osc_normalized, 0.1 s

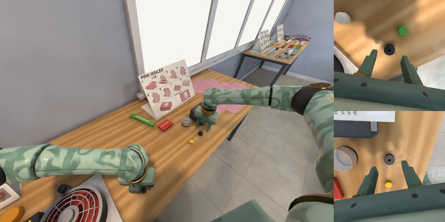R 483 -361 868, 0 0 -100, -79 -61 0, 50. L 313 15 860, 0 0 -100, -38 -92 0, 50. Base. Camera 143 -28 1385, 70 -25 -67, -34 -94 0

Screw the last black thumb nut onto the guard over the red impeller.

[0.000, 0.000, 0.000, 0.000, 0.000, 0.000, 0.09, -0.001, 0.000, -0.071, 0.000, 0.000, 0.000, 0.09, 0.000, 0.000, 0.000]
